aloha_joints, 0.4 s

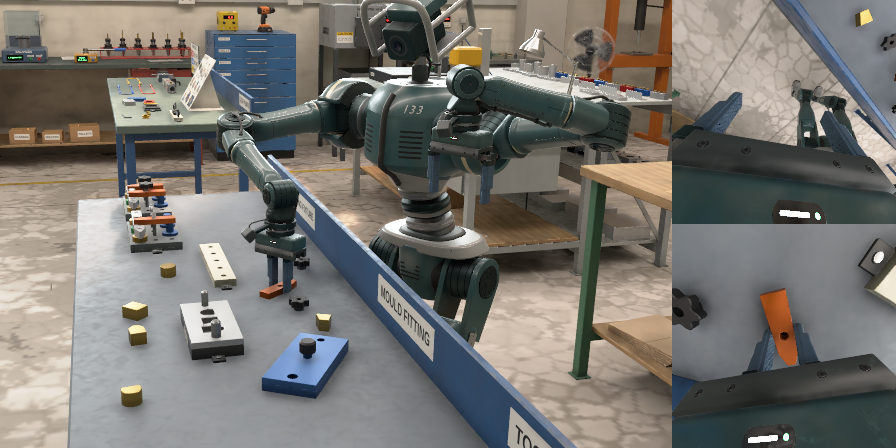R joints 86 18 -106 92 -95 73 -114, 445 -36 15, 1 0 -100, 15 -99 0, 28. L joints 148 77 -124 117 -69 105 -140, 339 359 285, 0 0 -100, 0 -100 0, 110. Torso joints 446. Base. Camera 1629 1293 666, -69 -67 -27, -70 71 2
[2.581, 1.345, -2.157, 2.048, -1.200, 1.835, -2.451, 1.00, 1.493, 0.320, -1.845, 1.602, -1.665, 1.269, -1.988, 0.25, 0.446, 0.000, 0.000, 0.000]

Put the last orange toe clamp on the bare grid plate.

[2.582, 1.347, -2.156, 2.050, -1.201, 1.836, -2.450, 1.00, 1.540, 0.334, -1.814, 1.634, -1.626, 1.314, -1.983, 0.14, 0.446, 0.000, 0.000, 0.000]
